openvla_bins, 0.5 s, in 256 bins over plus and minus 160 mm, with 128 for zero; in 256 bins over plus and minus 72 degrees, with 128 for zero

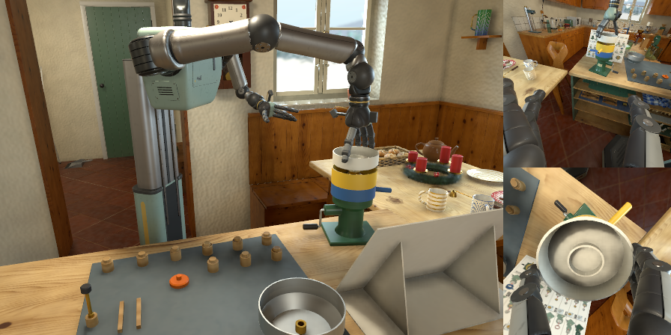R 328 -48 1133, 3 95 31, 62 -26 74, 126, tips 0 -81 142, 23 70 147, 0 75 145, -23 70 147. L 132 -229 1691, 50 51 -71, -86 17 -48, 126, tips 0 74 145, 23 -103 129, 0 -73 147, -23 -102 129. Base. Camera 607, -2 -95 -31

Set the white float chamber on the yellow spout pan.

128 141 132 127 128 128 250 128 127 127 128 128 128 128 129 127 128 128 128 128 128 128 128 128 128 255 128 128 128 128 128 128 128 128 128 128 128 128 128 128 128
